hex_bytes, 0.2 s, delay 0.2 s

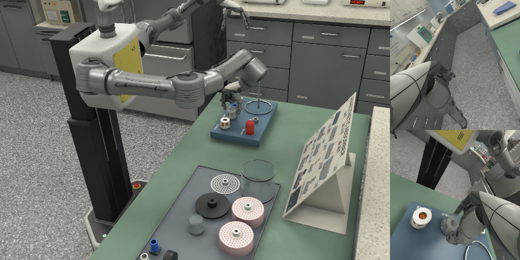R 98 867 1417, 0 100 1, -74 0 68, 32, tips 13 18 134, 17 84 136, 7 47 80, -11 44 71. L 153 680 1890, -1 100 0, -100 -1 -5, 104, tips 9 10 133, 25 -112 135, 7 -113 135, -11 -113 131. Base. Camera 954, -4 56 83, 100 7 0

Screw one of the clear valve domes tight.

800800800800800800E027FF8217F58027D27F58008007F2800800800800800800800800800000800800800800800800800800800800800800800800800
